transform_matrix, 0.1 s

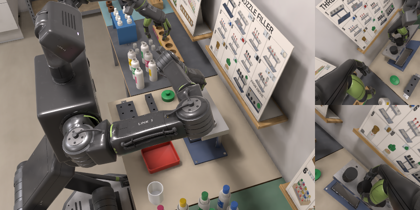R 453 48 216, -2 0 -100, 99 14 -2, 33, tips 16 21 124, 24 68 125, 6 70 125, -9 40 60, -21 39 54. L 393 303 315, -1 0 -100, -94 35 0, 46, tips 16 -16 124, 24 -77 126, 6 -77 125, -10 -40 66, -21 -39 60. Base. Camera 126 -814 1151, 15 66 -74, 96 -27 -5
right matrix: -0.139 0.990 -0.017 0.453 0.990 0.139 0.001 0.048 0.003 -0.017 -1.000 0.216; gripper: 0.033; thumb: 0.016 0.021 0.124; index: 0.024 0.068 0.125; middle: 0.006 0.070 0.125; ring: -0.009 0.040 0.060; little: -0.021 0.039 0.054
left matrix: -0.348 -0.938 -0.005 0.393 -0.938 0.348 -0.001 0.303 0.002 0.005 -1.000 0.315; gripper: 0.046; thumb: 0.016 -0.016 0.124; index: 0.024 -0.077 0.126; middle: 0.006 -0.077 0.125; ring: -0.010 -0.040 0.066; little: -0.021 -0.039 0.060
base: 0.000 0.000 0.000

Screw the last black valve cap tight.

right matrix: 0.326 0.945 -0.013 0.455 0.945 -0.326 -0.001 0.047 -0.005 -0.012 -1.000 0.217; gripper: 0.018; thumb: 0.017 0.044 0.119; index: 0.022 0.059 0.123; middle: 0.006 0.061 0.122; ring: -0.009 0.041 0.057; little: -0.021 0.040 0.052
left matrix: -0.348 -0.937 -0.004 0.393 -0.937 0.348 0.000 0.303 0.001 0.004 -1.000 0.315; little: -0.022 -0.039 0.060
